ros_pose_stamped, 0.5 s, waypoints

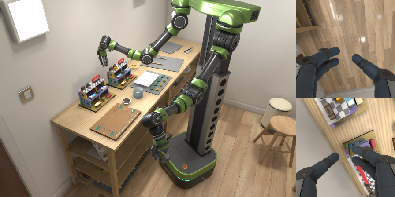R 555 -601 1093, 0 0 -100, -16 99 0, 24, tips 0 -21 145, 12 20 147, -12 19 146. L 675 440 1043, 0 0 -100, -19 98 0, 23, tips 0 21 146, 12 -20 147, -12 -20 146. Base. Camera 1138 1053 2000, -43 -68 -59, -85 52 1
right_pose: {position: {x: 0.5552, y: -0.6008, z: 1.0926}, orientation: {x: 0.080, y: -0.997, z: 0.000, w: 0.000}}
right_gripper: {position: 0.0238}
right_thumb: {thumb_x: 0.0000, thumb_y: -0.0211, thumb_z: 0.1455}
right_index: {index_x: 0.0115, index_y: 0.0202, index_z: 0.1470}
right_middle: {middle_x: -0.0115, middle_y: 0.0193, middle_z: 0.1461}
left_pose: {position: {x: 0.6746, y: 0.4397, z: 1.0429}, orientation: {x: -0.097, y: 0.995, z: 0.001, w: 0.000}}
left_gripper: {position: 0.0233}
left_thumb: {thumb_x: 0.0000, thumb_y: 0.0208, thumb_z: 0.1457}
left_index: {index_x: 0.0115, index_y: -0.0196, index_z: 0.1468}
left_middle: {middle_x: -0.0115, middle_y: -0.0196, middle_z: 0.1463}
base: {forward: 0.0000, left: 0.0000, turn_left: 0.000}

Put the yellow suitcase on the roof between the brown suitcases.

right_pose: {position: {x: 0.5571, y: -0.5975, z: 1.0937}, orientation: {x: 0.080, y: -0.997, z: 0.001, w: 0.002}}
right_gripper: {position: 0.0233}
right_index: {index_x: 0.0115, index_y: 0.0196, index_z: 0.1465}
right_middle: {middle_x: -0.0115, middle_y: 0.0186, middle_z: 0.1461}
left_pose: {position: {x: 0.6762, y: 0.4431, z: 1.0405}, orientation: {x: -0.097, y: 0.995, z: 0.001, w: 0.000}}
base: {forward: -0.0117, left: -0.0116, turn_left: -0.037}
